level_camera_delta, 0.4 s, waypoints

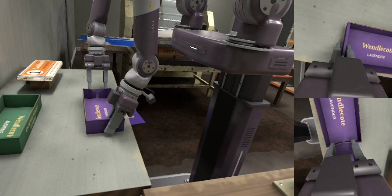R -168 302 745, 11 94 -33, -95 -1 -33, 52. L -78 338 508, -39 91 -15, -33 1 95, 20. Base. Camera 357, 5 41 91, 99 -11 0

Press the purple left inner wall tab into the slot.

R500505499501500500501 L496488508501500500503 B500500500
